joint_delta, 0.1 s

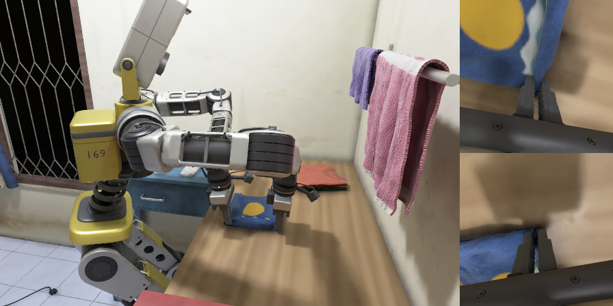R joints 102 48 -124 107 -84 59 84, 417 -199 24, -1 12 -99, -49 -87 -10, 7. L joints 95 -16 -111 100 -100 73 87, 282 -127 25, 20 0 -98, -49 -86 -11, 8. Torso joints 327. Base. Camera 14 -921 563, 30 88 -36, 95 -32 1

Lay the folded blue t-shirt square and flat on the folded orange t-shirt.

R515503510506512518500497 L515509518511515511495497 B500500500
